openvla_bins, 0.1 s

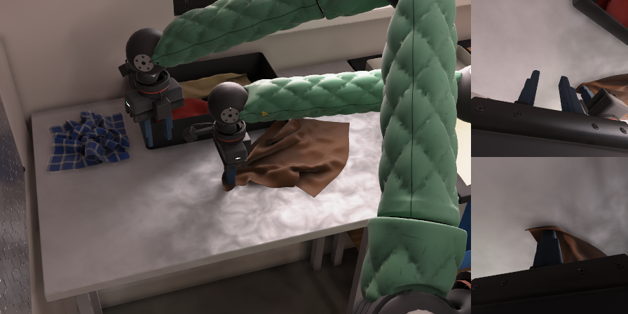R -12 48 1358, 1 75 66, -29 -63 72, 0. L -164 -43 1272, 0 75 66, 85 -35 40, 33. Camera 943, 0 -75 -66

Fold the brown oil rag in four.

127 128 128 128 127 128 6 128 128 128 128 128 128 77
